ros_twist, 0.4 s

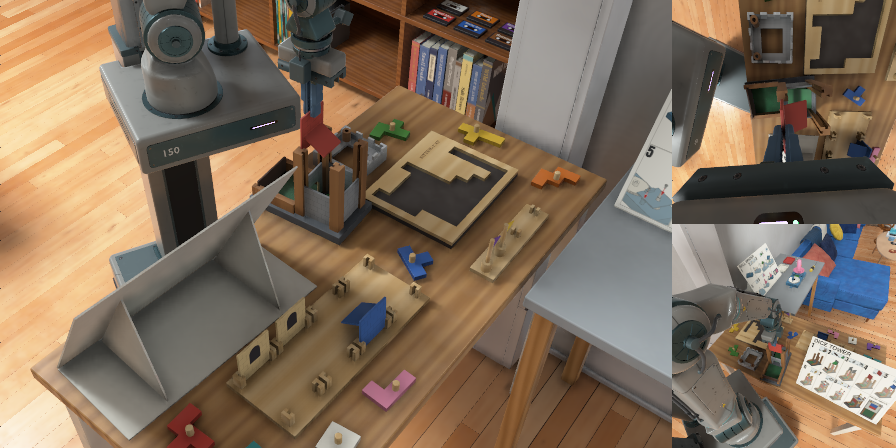R 356 158 245, 3 -2 -100, 86 51 2, 4. Base. Camera 1383 -311 1079, -63 32 -71, 44 90 1

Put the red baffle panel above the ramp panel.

twist: {linear: {x: 0.001, y: -0.003, z: -0.083}, angular: {x: 0.04, y: 0.04, z: 0.00}}
gripper: {position: 0.000}
cmd_vel: {linear: {x: 0.000, y: 0.000}, angular: {z: 0.000}}
